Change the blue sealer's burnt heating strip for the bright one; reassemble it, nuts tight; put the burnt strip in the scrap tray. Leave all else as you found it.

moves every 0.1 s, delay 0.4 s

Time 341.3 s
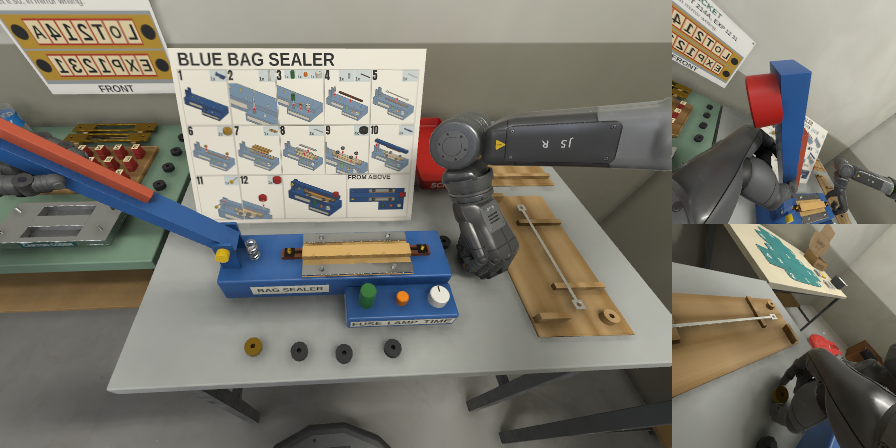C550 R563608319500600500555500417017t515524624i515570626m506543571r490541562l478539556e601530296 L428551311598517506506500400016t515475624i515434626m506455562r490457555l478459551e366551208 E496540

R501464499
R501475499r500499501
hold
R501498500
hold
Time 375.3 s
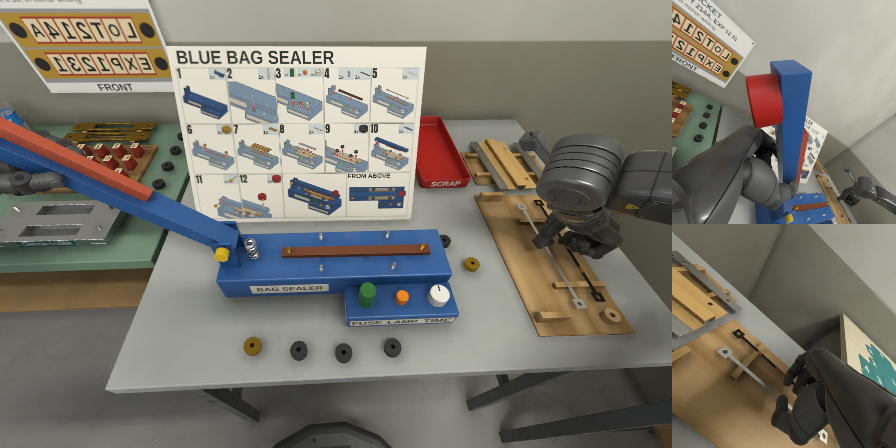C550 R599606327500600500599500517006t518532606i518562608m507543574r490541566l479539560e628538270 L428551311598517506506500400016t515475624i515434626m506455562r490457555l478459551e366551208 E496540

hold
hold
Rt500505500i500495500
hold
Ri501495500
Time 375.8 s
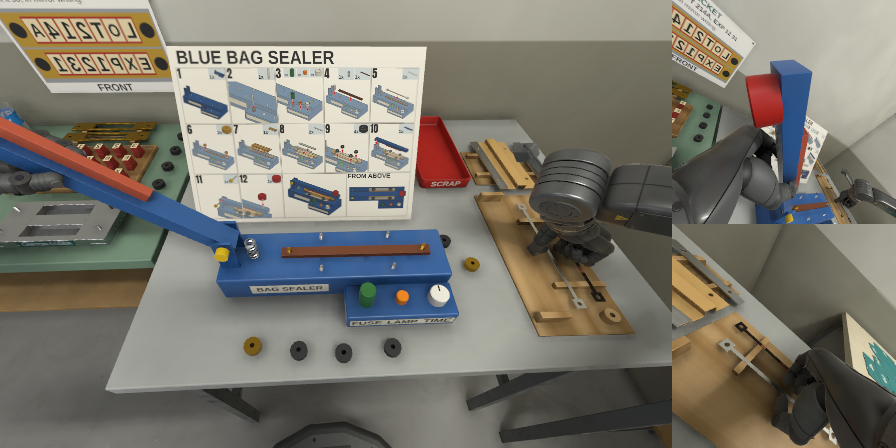C550 R599610326500600500599500516006t518532606i518562608m507543574r490541566l479539560e628539270 L428551311598517506506500400016t515475624i515434626m506455562r490457555l478459551e366551208 E496540

Ri501495500
Ri501495500
Rt500501500i500495500
Rt500502501
Rt500499500i500499500
Rt500501499i500498498m500500499r500500499l500500499
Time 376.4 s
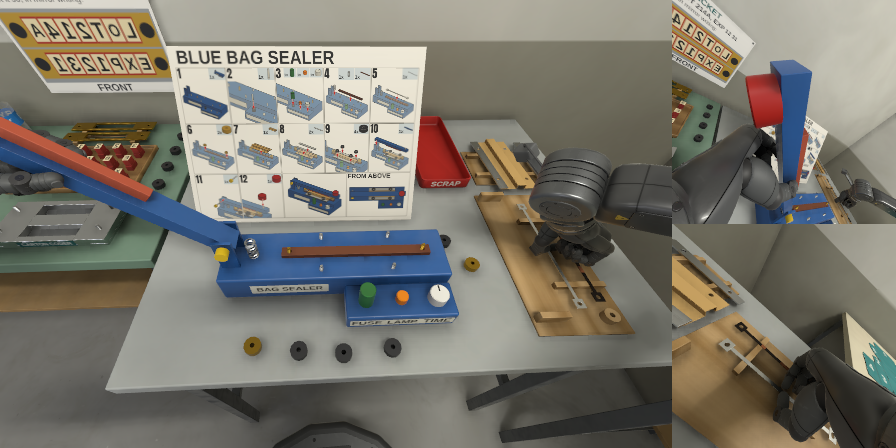C550 R599610326500600500599500516000t518537606i519554608m507543574r490541566l479539560e628539270 L428551311598517506506500400016t515475624i515434626m506455562r490457555l478459551e366551208 E496540

Rt500502497i501496497m500500497r500500497l500500497
Rt501504498i501496498
Rm500500497r500500497
Rt500504499m500500497r500500497l501501498
hold
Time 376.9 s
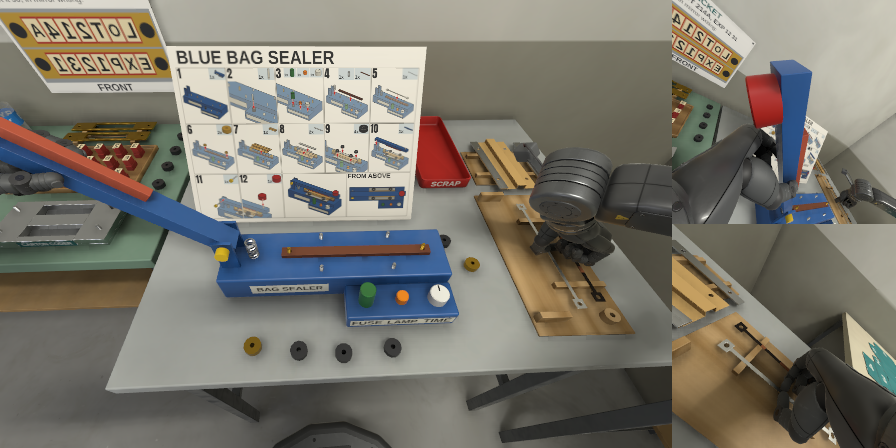C550 R599609326500600500599500516000t518537606i519552607m507543573r490541565l479539558e628539270 L428551311598517506506500400016t515475624i515434626m506455562r490457555l478459551e366551208 E496540

Rm500501498r500501498l500501498
hold
hold
R501492500
R501482500
R500470499
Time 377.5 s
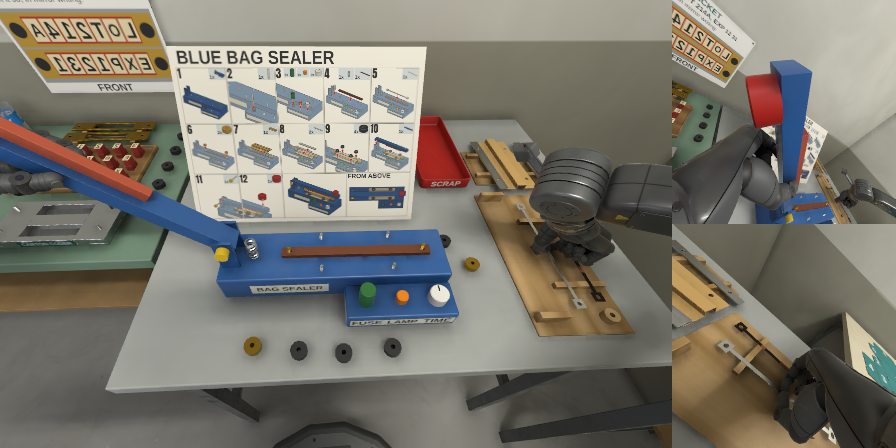C550 R599609326500600500599500516000t518537606i519552608m507544568r490541561l478541555e628539270 L428551311598517506506500400016t515475624i515434626m506455562r490457555l478459551e366551208 E496540

R498462498500501501500e500486494
R490458498500506500500e494482504
R480460497500512500500e486479515
R466473496499518500500e475478529
R457486495499522500500e467473534
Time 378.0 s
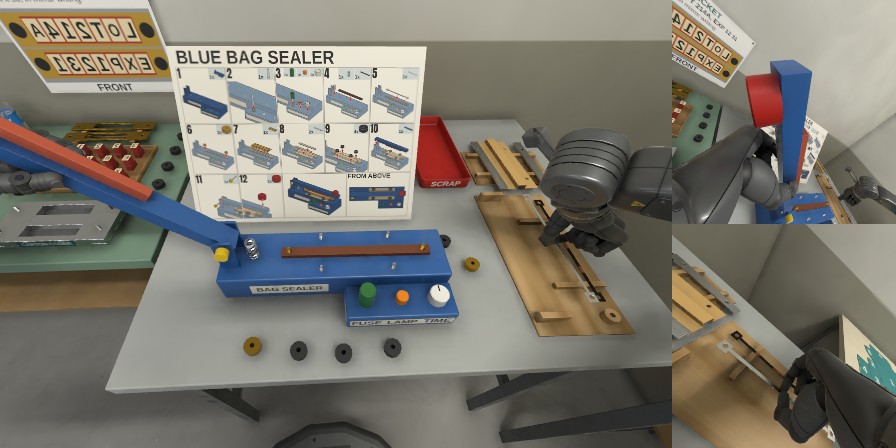C550 R598599326500600500599500516000t518538606i519552608m507544568r490541560l478541554e629536268 L428551311598517506506500400016t515475624i515434626m506455562r490457555l478459551e366551208 E496540

R452494495500524500500e460470535
R452497494500525500500e459475532
R452499493500525500500e459483530
R452499493500525501500e461492528
R452499493500525501500e464495524
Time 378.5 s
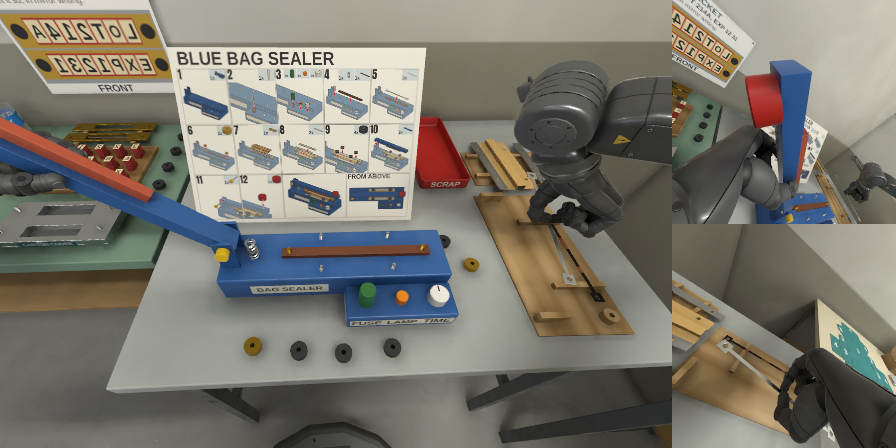C550 R583587324500600500599500488000t518538606i519552608m507544568r490541560l478541554e620527278 L428551311598517506506500400016t515475624i515434626m506455562r490457555l478459551e366551208 E496540

R452500493499525501500e464497522
R452500494500525501500e465498519
R452501494500525501500e467501517
R452500494500525501500e467502515
R452499494500525501500e469501512
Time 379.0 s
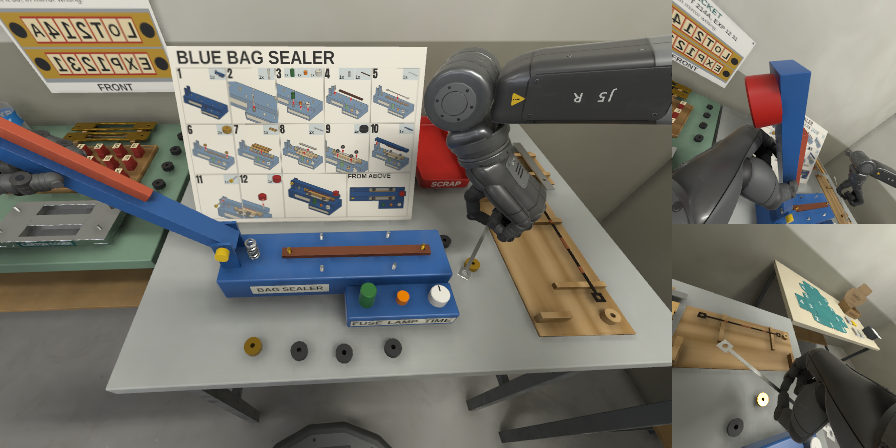C550 R556587321501600500582499443000t518538606i519552608m507544568r490541560l478541554e595518294 L428551311598517506506500400016t515475624i515434626m506455562r490457555l478459551e366551208 E496540

R453500494500525501500e470501510
R453499494500525501500e474502508
R455501493500525501500e474504508
R458501494500524501500e480505506
R467504496500519501500e485508506
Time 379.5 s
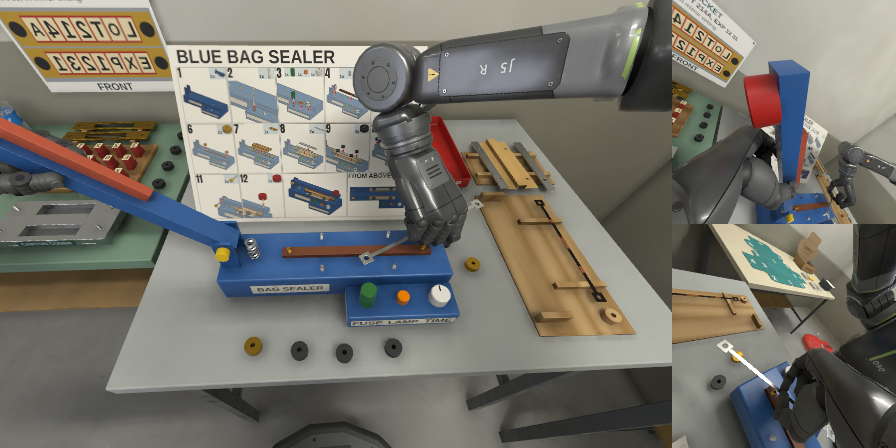C550 R533586317501600500553499415000t518538606i519552608m507544568r490541560l478541554e581518300 L428551311598517506506500400016t515475624i515434626m506455562r490457555l478459551e366551208 E496540

R477506497501513501500e490508505
R489508498501507501500e496508504
R497507499
hold
hold
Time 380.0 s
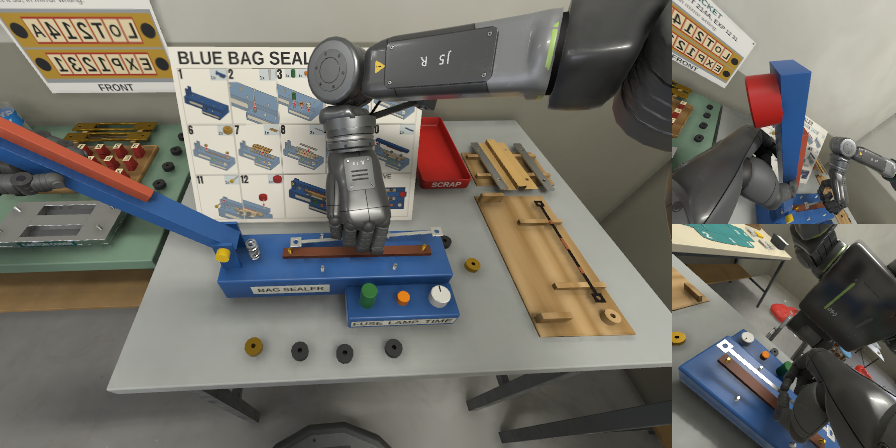C550 R511588314501600499515499401000t518538606i519552608m507544568r490541560l478541554e568520304 L428551311598517506506500400016t515475624i515434626m506455562r490457555l478459551e367551208 E496540

hold
hold
hold
R501500499
hold
hold
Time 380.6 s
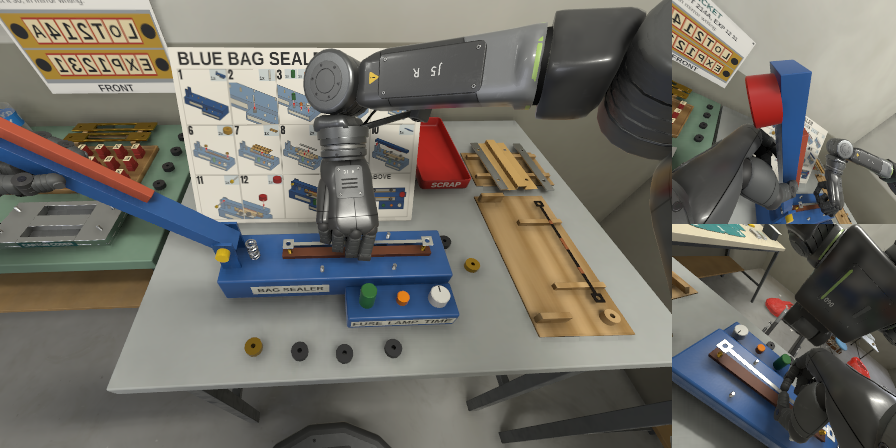C550 R510590314500600500513500401000t518538606i519552608m507544568r490541560l478541554e568522305 L428551311598517506506500400016t515475624i515434626m506455562r490457555l478459551e366551208 E496540

hold
R501501499500499501500
R501503500500498502500
R502503500500498502500
R501502499
R501500499
hold
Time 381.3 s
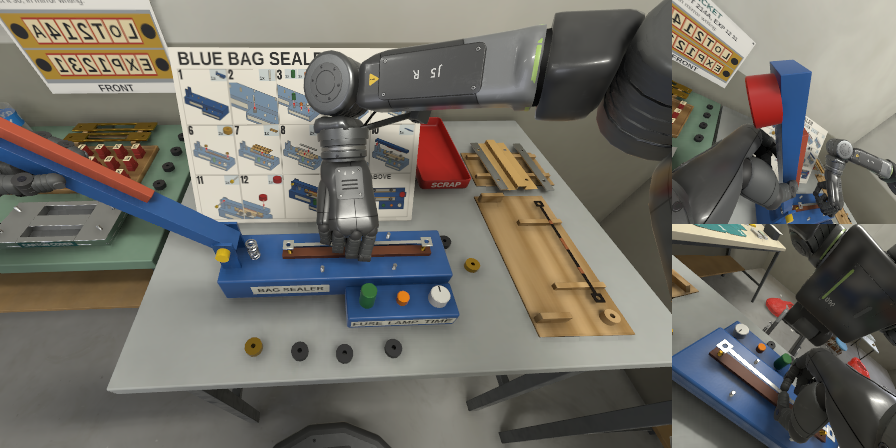C550 R510592315499600500514500401000t518538606i519552608m507544568r490541560l478541554e568523305 L428551311598517506506500400016t515475624i515434626m506455562r490457555l478459551e366551208 E496540

hold
R501499499
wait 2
R501500499
R501501499500500499500
R501503499
R501503499
R501503499
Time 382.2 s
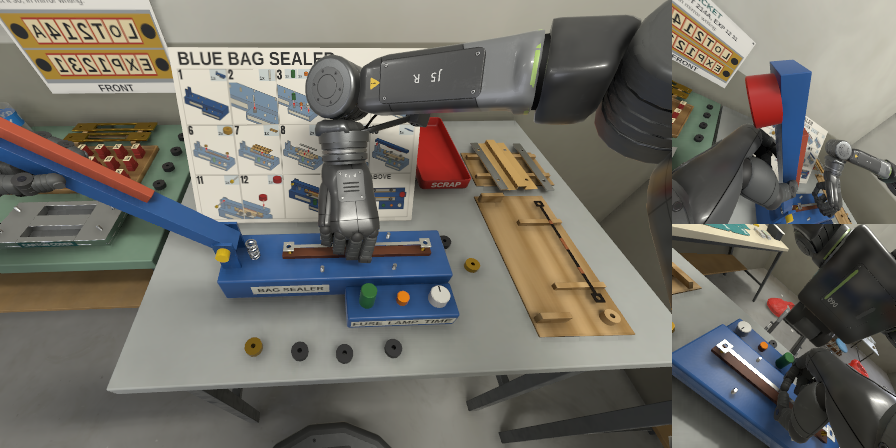C550 R510592315498600500515500401000t518538606i519552608m507544568r490541560l478541554e568523306 L428551311598517506506500400016t515475624i515434626m506455562r490457555l478459551e366551208 E496540

R502503499
R502503499
R501503499
hold
hold
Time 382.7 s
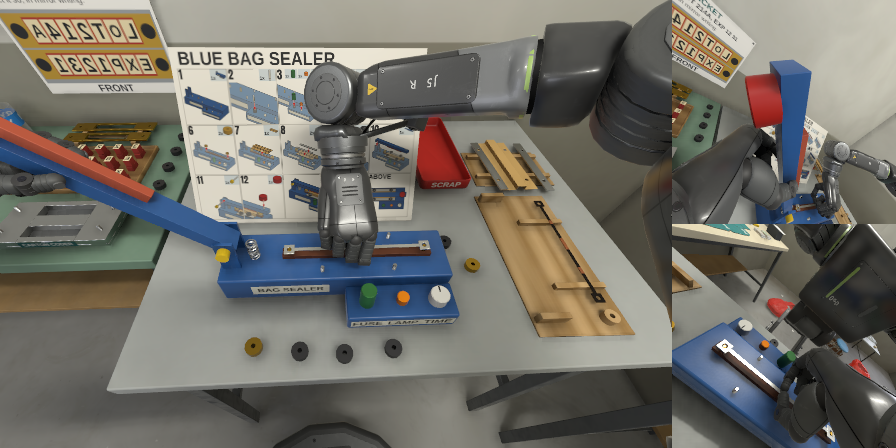C550 R510594315499600499515500401000t518538606i519552608m507544568r490541560l478541554e568524306 L428551311598517506506500400016t515475624i515434626m506455562r490457555l478459551e366551208 E496540

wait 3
Rt500502499i500498499
Rt499500500i500499500
Rt500499500i500501500
Rt500498500i500502500
Rt500497500i500503500
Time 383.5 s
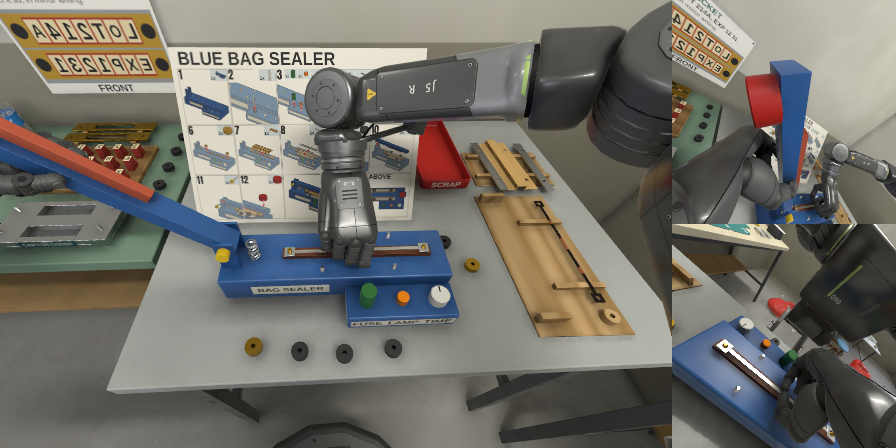C550 R510595315499600500515500401000t518538606i519552608m507544568r490541560l478541554e568525306 L428551311598517506506500400016t515475624i515434626m506455562r490457555l478459551e366551208 E496540

Rt500496500i499504500
Rt500492501i499510500m500500503r500500502l500500502
Rt500494501m500499504l501498503
Rt500498500i499506500m500500502l501499504
Rm499500503r500500502l501499503
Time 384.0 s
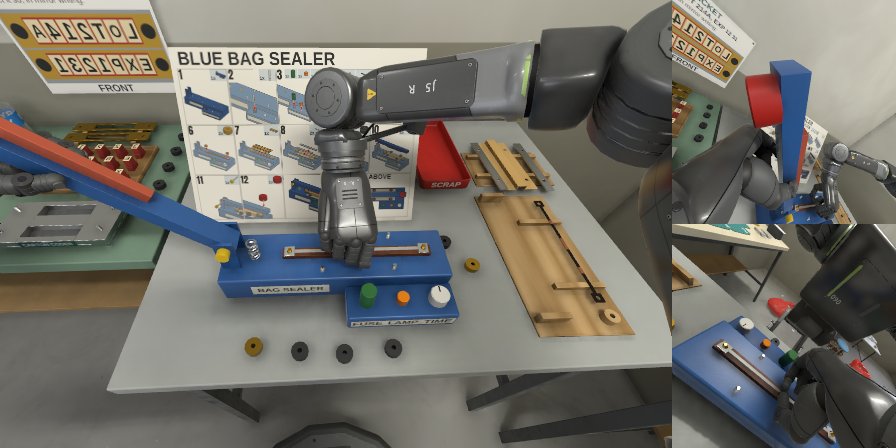C550 R510595315499600500515500401000t517535606i519554608m507544568r490541560l478541554e568525306 L428551311598517506506500400016t515475624i515434626m506455562r490457555l478459551e366551208 E496540

Rr500500502l500500502
Rm500500503r500500502
hold
Rm500500501r500499501
Rr500499501
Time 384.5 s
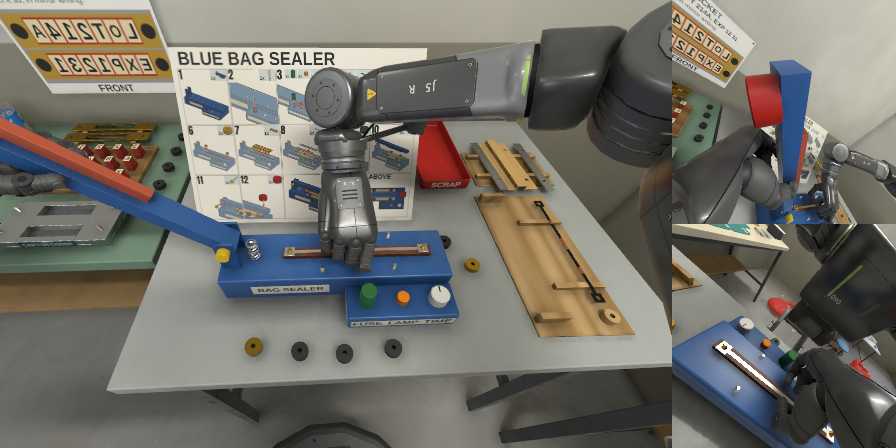C550 R510595315499600500515500401008t517530606i518564608m506544573r490541564l479539559e568525306 L428551311598517506506500400016t515475624i515434626m506455562r490457555l478459551e366551208 E496540

hold
Rr500500501
hold
R501496499
R501490499
R501483499
R501476499
R501474499501500499500
R501475499
R500483499
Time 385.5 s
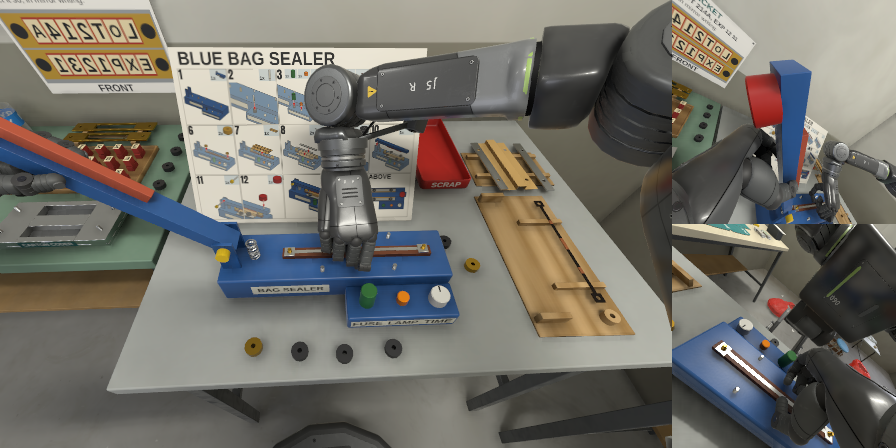C550 R510593315499600499515500401008t517530606i518564608m506544574r490540566l479539559e568523306 L428551311598517506506500400016t515475624i515434626m506455562r490457555l478459551e366551208 E496540

R501492499
hold
hold
R501499499
hold
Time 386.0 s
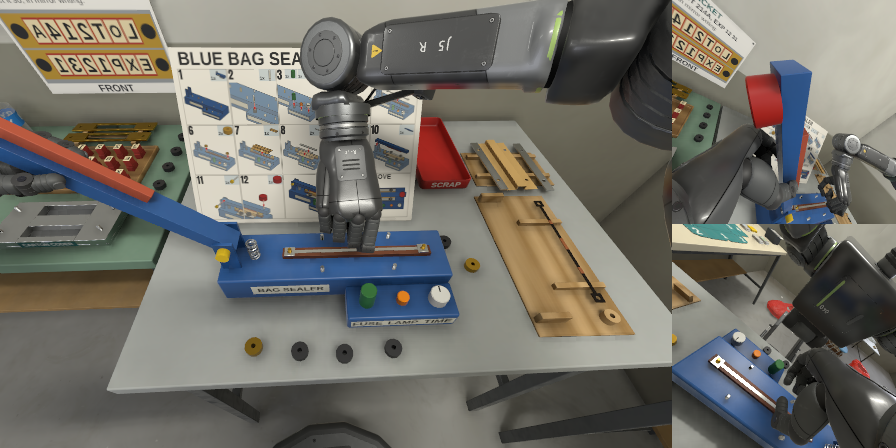C550 R509583315500600500515500401008t517530606i518564608m506544574r490540566l479539559e568519304 L428551311598517506506500400016t515475624i515434626m506455562r490457555l478459551e366551208 E496540

hold
Rt501499501i500501502
Rt501493509i498509510
Rt501478517i497525517
Rt500468516i498534513
Rt500465507i500527505
Rt497478500i501517498
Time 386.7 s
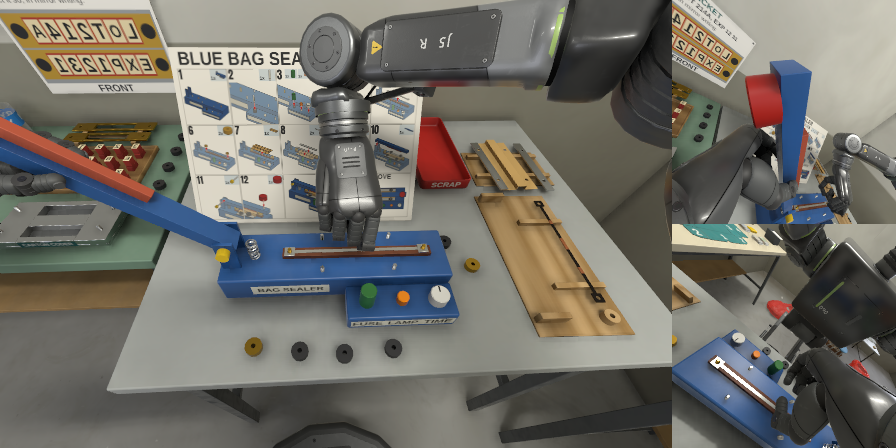C550 R510582315500600500515500401011t518529609i517566612m506544574r490540566l479539559e568519304 L428551311598517506506500400016t515475624i515434626m506455562r490457555l478459551e366551208 E496540

Rt497489498
Ri500504499
hold
hold
hold
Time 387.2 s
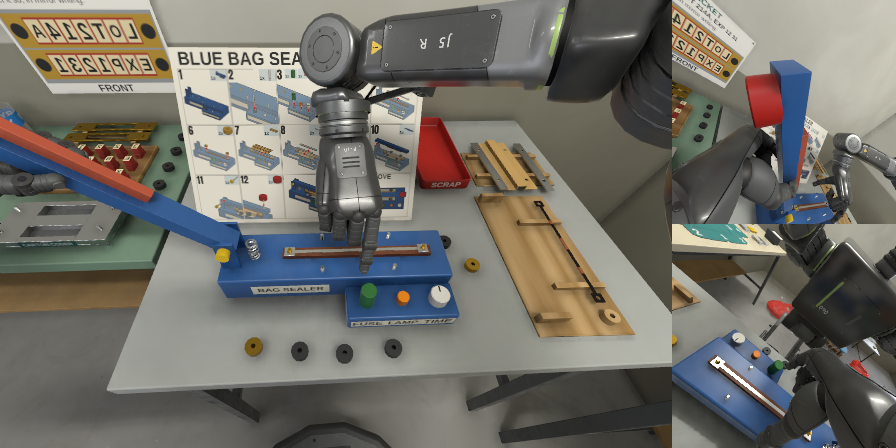C550 R510582315500600500515500401070t516489623i515604624m506544574r490540566l479539559e568519304 L428551311598517506506500400016t515475624i515434626m506455562r490457555l478459551e366551208 E496540

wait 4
R493499492500494500500t500509502i500492502
R485499485500486500500t500514502i500486502
R481500482500470500500t500516501i500484501e467497501
R482500483500456500500t500512500i500488500e461496499
R482499482500448500500t500510500i500489500
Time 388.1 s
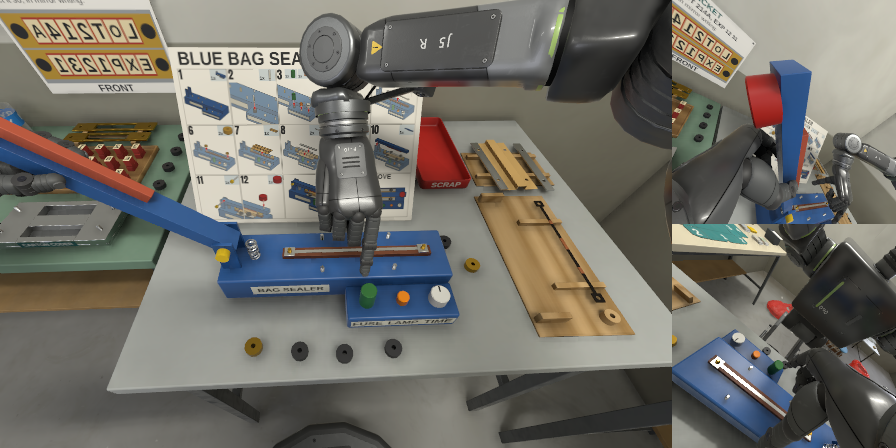C550 R509582315500600500515500401072t515488623i515606624m506544574r490540566l479539559e567519304 L428551311598517506506500400016t515475624i515434626m506455562r490457555l478459551e366551208 E496540

R481499482500446500500t500512500i500488500
R481500482500447500500t500513500i500488500e467511501
R481500482500447500500t500510500i500489500e474514502
R481500482500447500500t500508500i500495500
R481499481501447500500t500502500i500496500
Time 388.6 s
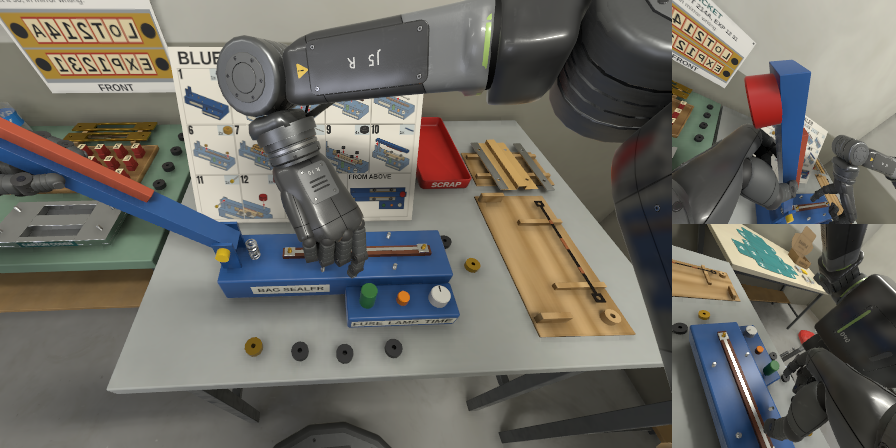C550 R500583306500600500574500433040t515508625i515584626m506544574r490540566l479539559e549517303 L428551311598517506506500400016t515475624i515434626m506455562r490457555l478459551e367551208 E496540

R481500480500447500500t500503500
R480500481500447500500t500502499i500495499e484486489
R480500482500447500500t500502500i499499500e489480487
R481500482500447500500e495485491
R482503481500447500500e501495498
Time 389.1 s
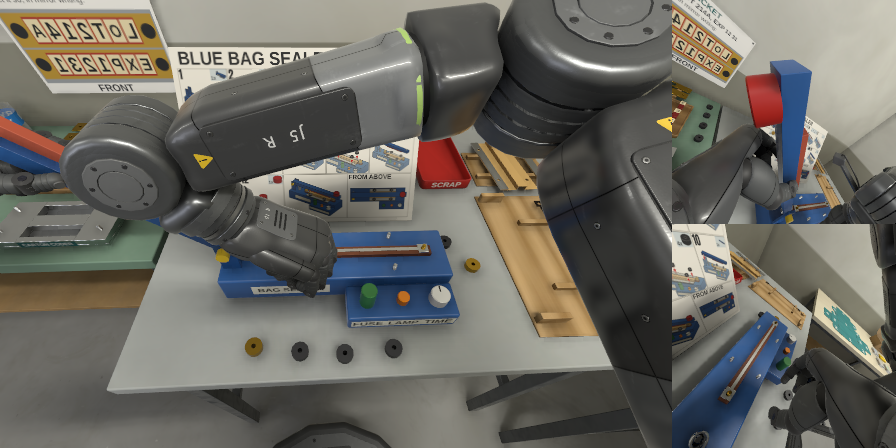C550 R489583296500600500597500523022t515521625i516572626m506544574r490540566l479539559e538520302 L428551311598517506506500400016t515475624i515434626m506455562r490457555l478459551e367551208 E496540

R482506482500446500500e506501503
R484512484500447500500e510510508
R487516487500447500500e519519515
R492520491499446500500e531534521
R497522496499451501500e537538521 Lt504485496e500498500
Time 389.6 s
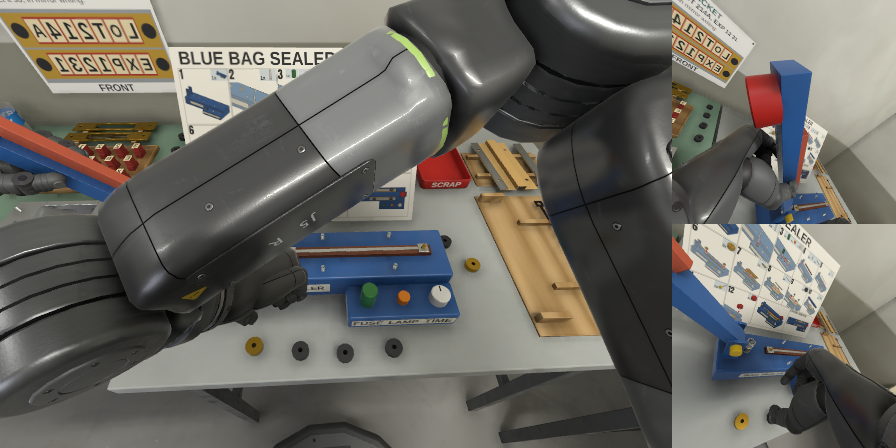C550 R479584287501600500537500593019t515523625i515571626m506544574r490540566l479539559e536515299 L428551311598517506506500400016t515475624i515434626m506455562r490457555l478459551e367551209 E496540

R501525499500469501500e524533514
R501525499e507521508
R501521498500498500500e496514503
R500512499
hold
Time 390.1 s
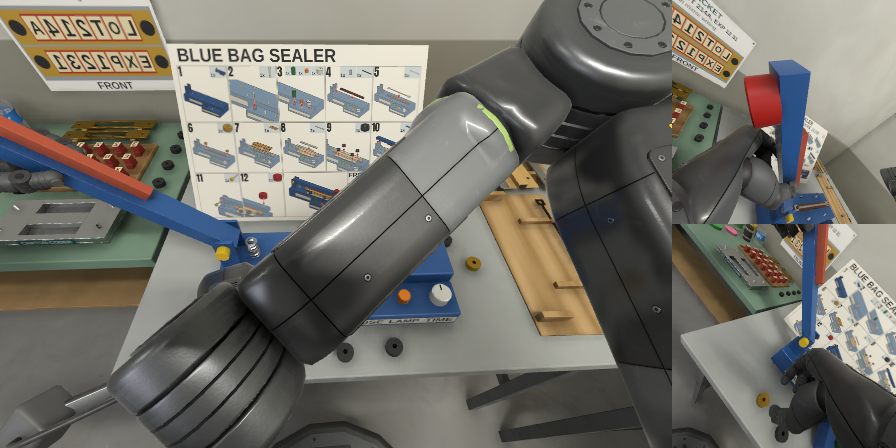C550 R473594282501600500449500586019t515523625i515571626m506544574r490540566l479539559e549528307 L428551311598517506506500400016t515475624i515434626m506455562r490457555l478459551e367550208 E496540

R502501500
hold
hold
hold
hold
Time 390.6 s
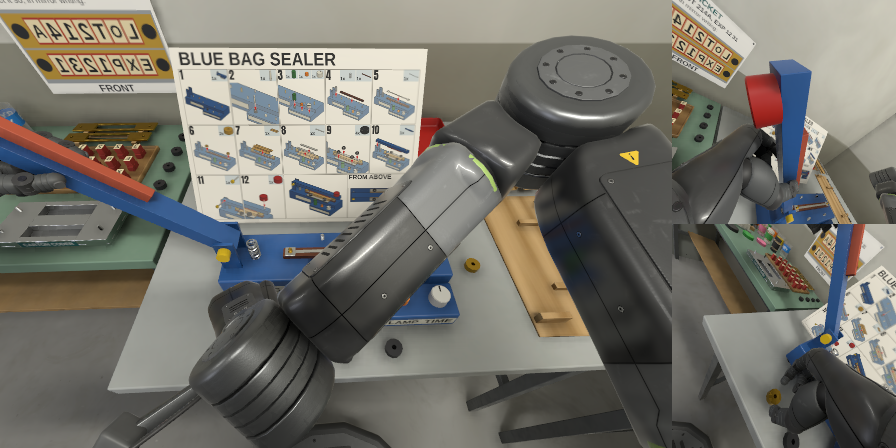C550 R473602282501600500445500583019t515523625i515571626m506544574r490540566l479539559e548533309 L428551312598517506506500400016t515475624i515434626m506455562r490457555l478459551e367551208 E496540

hold
R501505501
R501511503
R501513502
R501511500
R501506499
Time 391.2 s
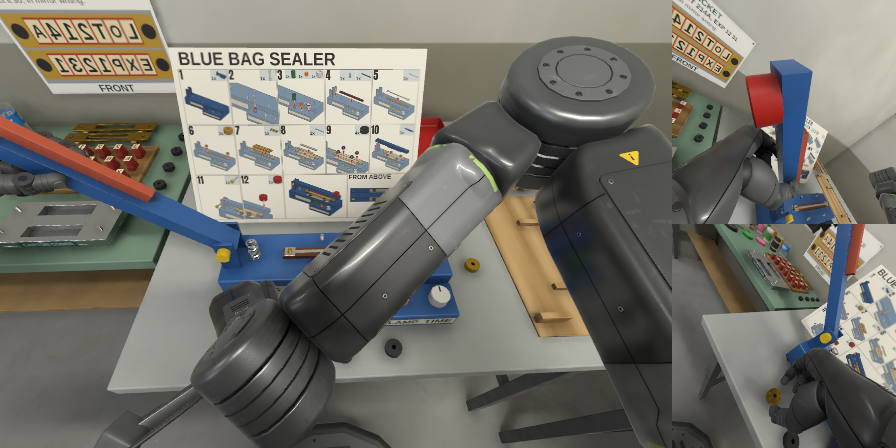C550 R473602283500600500445500583019t515523625i515571626m506544574r490540566l479539559e548533309 L428551312598517506506500400016t515475624i515434626m506455562r490457555l478459551e367551208 E496540

hold
hold
Rt500503500i500496500
R501499499500501500500t500506500i500494500
Ri500494500
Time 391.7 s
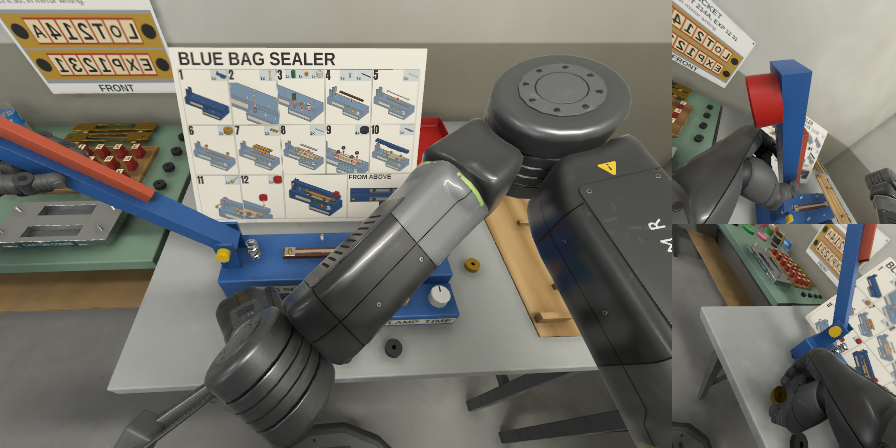C550 R473608283500600500445500583019t515523625i515571626m506544574r490540566l479539559e548537309 L428551311598517506506500400016t515475624i515434626m506455562r490457555l478459551e367551208 E496540

R501499499500500500500t500505500i501493500
Rt500505500i501494500
Rt500501499i500497499 Lt502485496
Rt500506498i500494498m500500499r500500499
Rt501511497i501490497m500500497r500500497l500500497
R501497499t501513497i502489497l501500497
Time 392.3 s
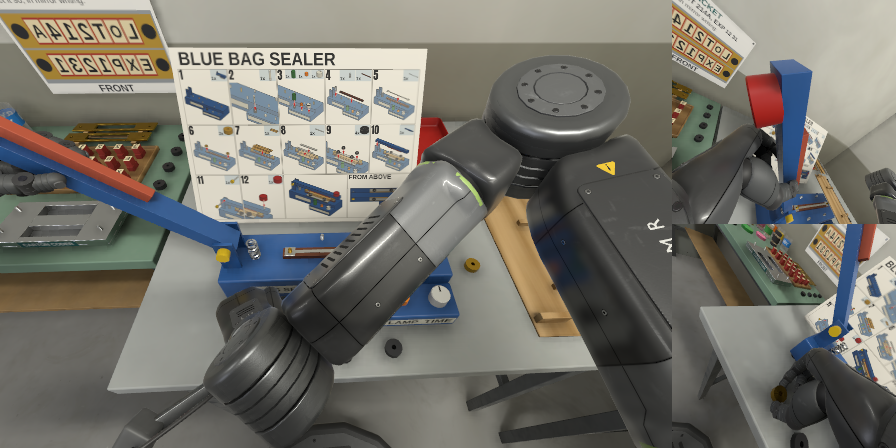C550 R474608283501600500445500584010t515528625i516564626m506544574r490540566l479539559e548537309 L428551312598517506506500400016t515475624i515434626m506455562r490457555l478459551e367551208 E496540

R501487499m500500497r500500497
R501475500i502488497m500500497r500500497l501501498
R501462501500498501500i501488496m500500497l501500498
R503455503500496501500t501512497m500500497r500500497l500500498
R507455514500493500500m500500497r500500497l500500498
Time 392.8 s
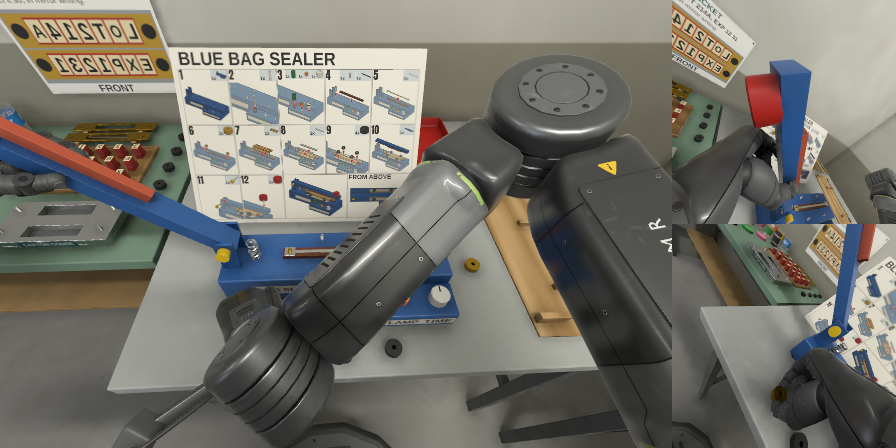C550 R474606283501600500445501584009t515530624i516563626m506544571r490540563l479539557e548536309 L428551311598517506506500400016t515475624i515434626m506455562r490457555l478459551e367551208 E496540

R511463526500491500500
R516476539500489500500m500500497r500501497l500501498
R518489545500489500500
R519498547500489500500m500500497
R517501543501489501500m500501498r499501499l500501499
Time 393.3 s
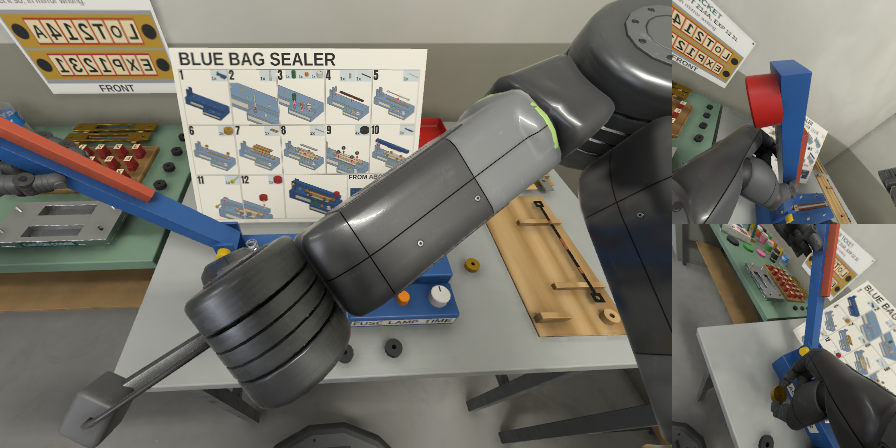C550 R475588288500600500439500580009t515529624i515562625m506544567r491540559l479540554e556527308 L428551312598517506506500400016t515475624i515434626m506455562r490457555l478459551e367551209 E496540

R514504533501489501500
R510506522501490500500
R505508510500493500500r500501499
R502507503
hold
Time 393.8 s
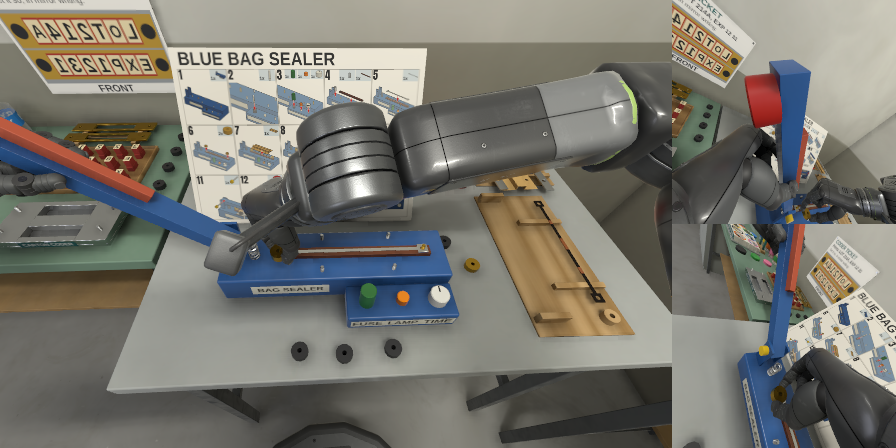C550 R483584310500600500425500566009t515529624i515562625m506545563r490542557l478541552e579531306 L428551311598517506506500400016t515475624i515434626m506455562r490457555l478459551e366551208 E496540

hold
hold
hold
hold
hold
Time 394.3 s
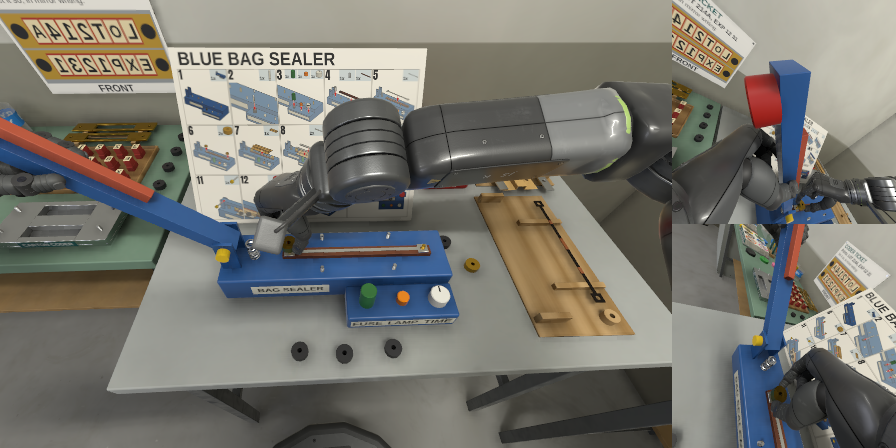C550 R484588314500600499420500560009t515529624i515562625m506545563r490542556l478541551e584536306 L428551311598517506506500400016t515475624i515434626m506455562r490457555l478459551e366551208 E496540

hold
R500500499
R500502500
R500503500
R501503499
R501503499
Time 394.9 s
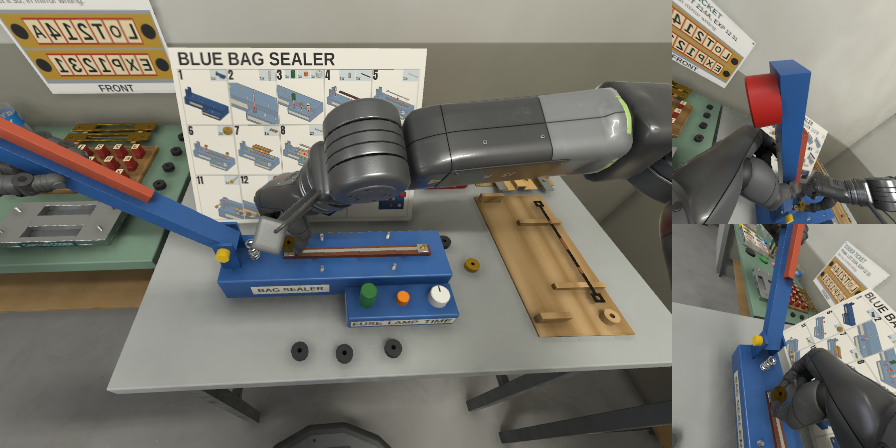C550 R484588314500600500420500560009t515529624i515562625m506545563r490542556l478541551e584536306 L428551311598517506506500400016t515475624i515434626m506455562r490457555l478459551e366551208 E496540

R501503499
hold
hold
R501500499500521499500e485497504
R501500499500543499500
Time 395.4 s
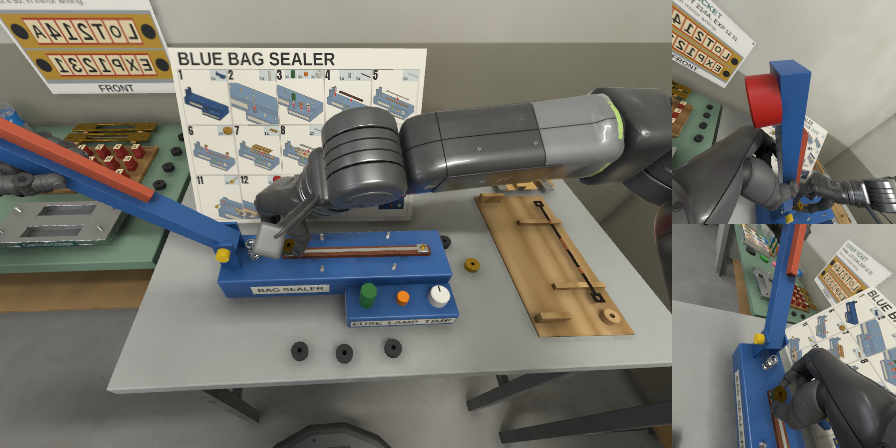C550 R484590315500600500420500560009t515529625i515562625m506545563r490542556l478541551e584537306 L428551311598517506506500400016t515475624i515434626m506455562r490457555l478459551e366551208 E496540

R500500499500557500500t503513496i502489497
R500500500501560500500
R500500500501562500500
R500500499500563500500e437476495
R500500499500564500500e439466487
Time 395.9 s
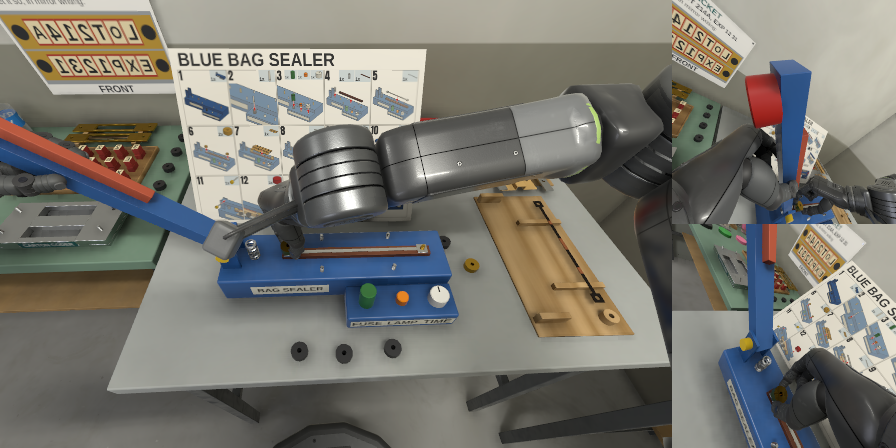C550 R484590315500600499449501586009t514529624i515562625m506545563r490542556l478541551e578535307 L428551312598517506506500400016t515475624i515434626m506455562r490457555l478459551e366551208 E496540

R500499500501564499500e448487490
R500499500501564499500
R501500500500563500500e464512496
R501500500500563500500t506513497e472502493
R501499500500563500500e478499493
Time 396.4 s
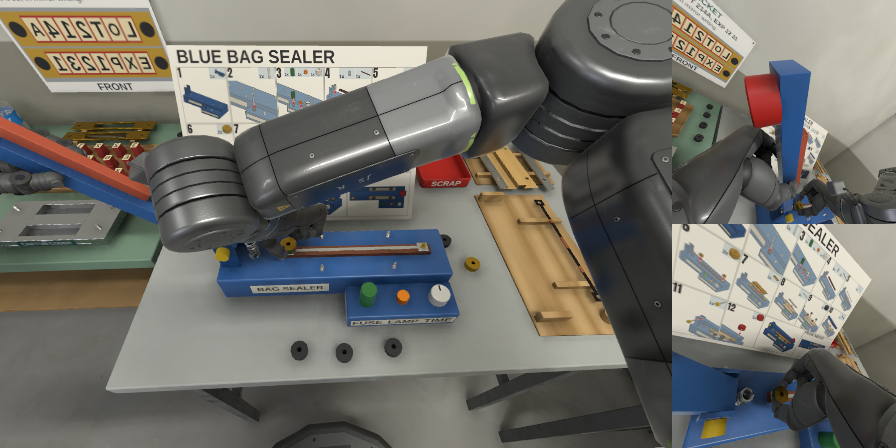C550 R484589315500600500563500578009t513529624i516562625m506545563r490542556l478541551e545525306 L428551311598517506506500400016t515475624i515434626m506455562r490457555l478459551e367551208 E496540

R500499500500563500500e487503496
R500500500500563500500
R501500501500563500500
R501500501500564501500t504510497
R502500501500564501500
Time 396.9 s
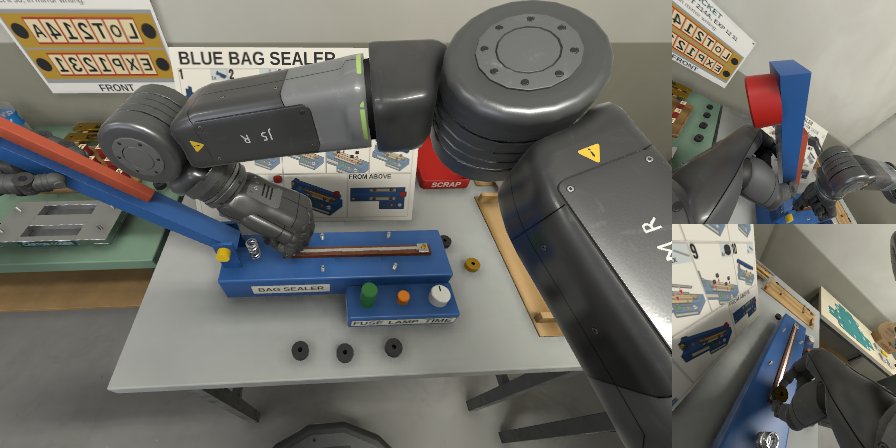C550 R485590315500600500597500477009t515531624i516564626m506545563r490542556l478541551e533528303 L428551312598517506506500400016t515475624i515434626m506455562r490457555l478459551e367551209 E496540

R502500500500564501500
R501500500500563500500e546495506
R501499500500564500500
R502499500500564501500
R502499500500564501500t500510497
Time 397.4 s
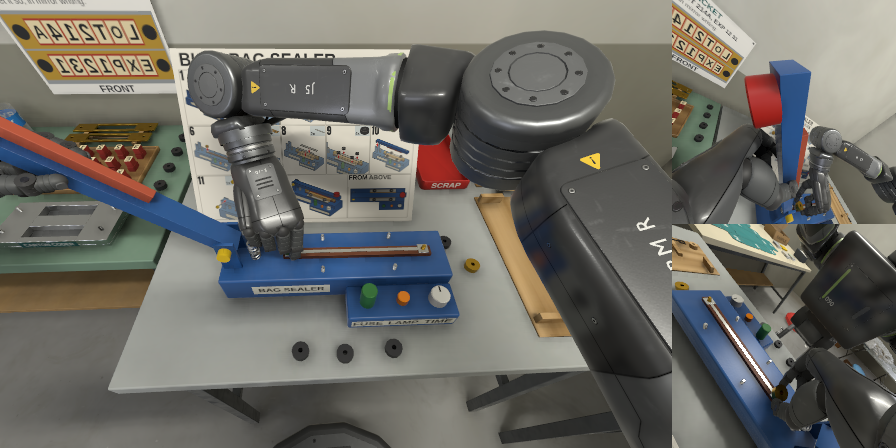C550 R484590315500600500533500406008t516531624i515564626m506545563r490542556l478541551e540532307 L428551312598517506506500400016t515475624i515434626m506455562r490457555l478459551e367551209 E496540

R502499500500563501500e546471484
R501499499501563501500
R500499499501564501500
R500499498500562501500
R501498499500544502500
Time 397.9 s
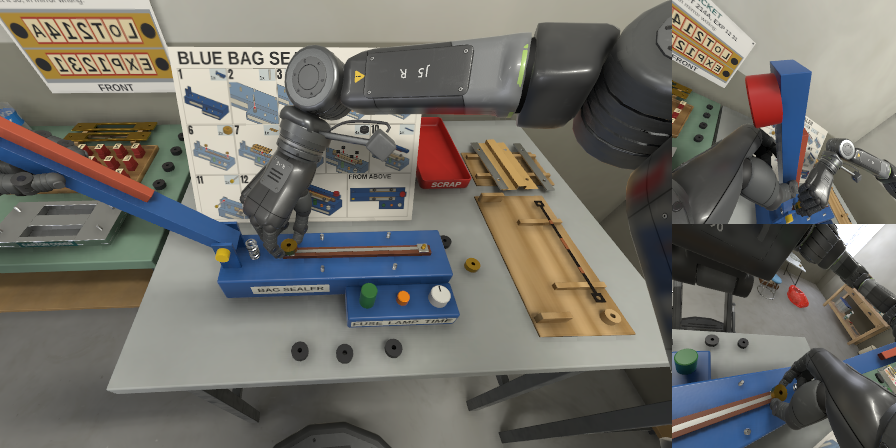C550 R484589314501600500422501438009t517531624i516564626m506545563r490542556l478541551e570522305 L428551311598517506506500400016t515475624i515434626m506455562r490457555l478459551e366551208 E496540

R501498500500520501500
hold
hold
R501498498t502511497i501490497
R501498497501496500500t500505499i500495499
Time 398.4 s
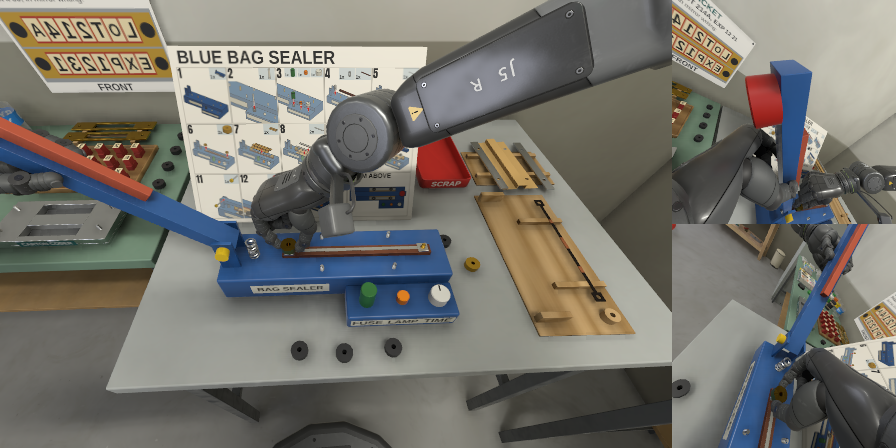C550 R484589315500600500402500519009t515529624i516562626m506545563r490542556l478541551e568496290 L428551311598517506506500400016t515475624i515434626m506455562r490457555l478459551e367551208 E496540

R501498497501475500500t499500500i500501500
R501499499500453500500t500499500
R503499502500441500500t500499500i500502500e510569540
R502499502500438500500t500498500i500502500
R500499499500437500500t500496500i500502500
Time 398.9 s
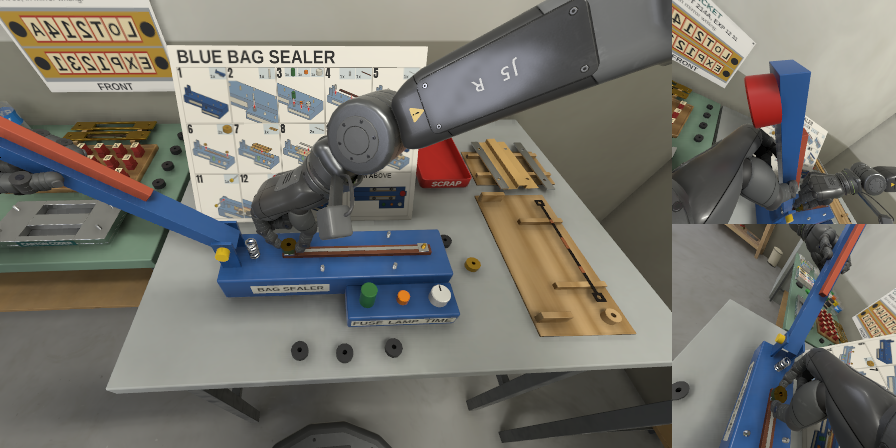C550 R484589314501600500401501513010t515529624i515563626m506545563r490542556l478541551e569497289 L428551311598517506506500400016t515475624i515434626m506455562r490457555l478459551e367551208 E496540

R501500497499437500500t500497500i500504499m500498503r500500503l500499501
R502499498500437499500m500498507r500499504l500498505
R502499499500437499500m500499509r500498507l500499504
R501499498500436499500r500499504l500499503e443515499
R501499498500437499500m500501504r500500504l500500502e451519497
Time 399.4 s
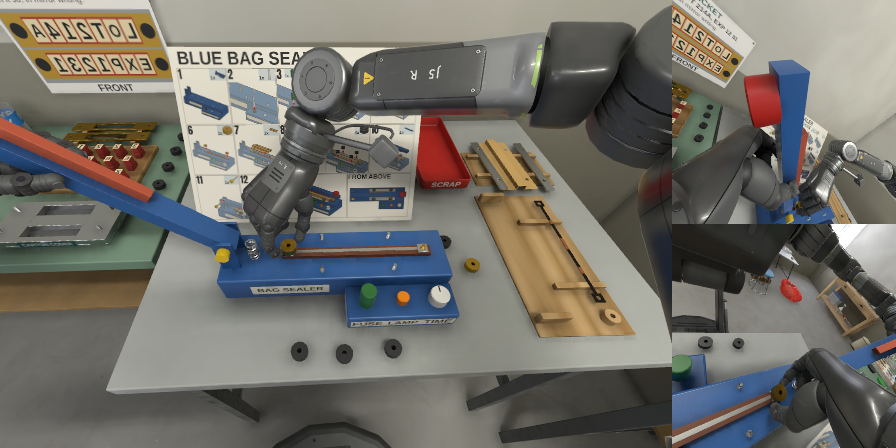C550 R484589314500600500450500414017t516524624i515568626m506545564r490542556l478541551e564528308 L428551311598517506506500400016t515475624i515434626m506455562r490457555l478459551e367551208 E496540

R501499499501438499500i500499500m500500502r500500502e458506493
R501499499502437499500m500500502r500500502l501500502e464483487
R501499499502437499500r500500502e473469484
R501498499501437499500r500500502l501500502
R502499499500438499500r500499501e499487495
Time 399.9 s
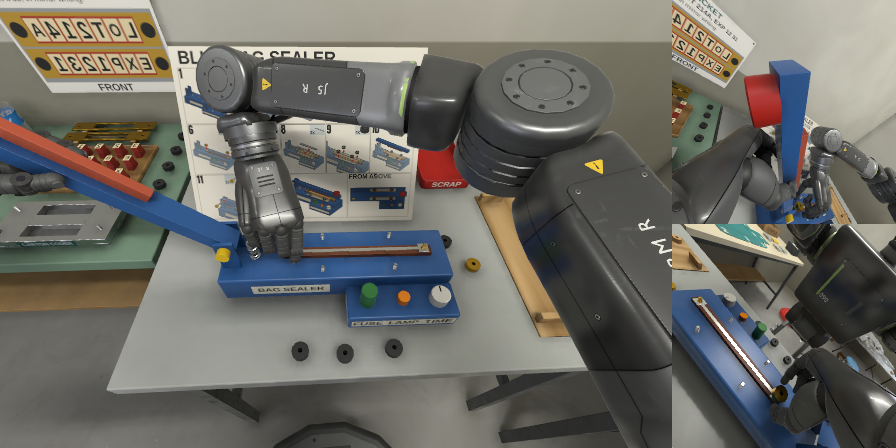C550 R485589314499600499546500411018t516524624i515571625m506544573r490541563l478540556e543535308 L428551311598517506506500400016t515475624i515434626m506455562r490457555l478459551e367551208 E496540

R501499499500438500500e510497502
R501498499500438500500
R501499499500439500500l500499501
R501498499501438500500
R501499499501438500500e537485501
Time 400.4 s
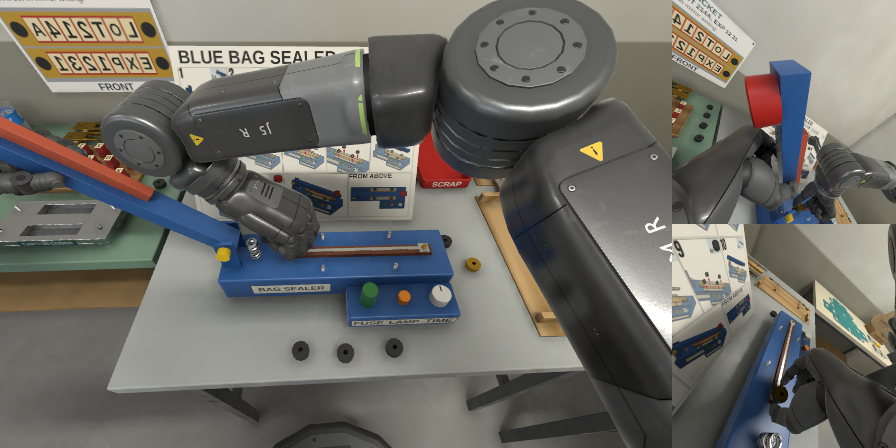C550 R485589314500600500599500515018t516524624i515570625m507543574r490540566l479540559e535526303 L428551311598517506506500400016t515475624i515434626m506455562r490457555l478459551e367551208 E496540

R501498499500438500500
R501498499500438500500e552503504
R501499499500438500500
R501500499500438500500
R501499499500443500500
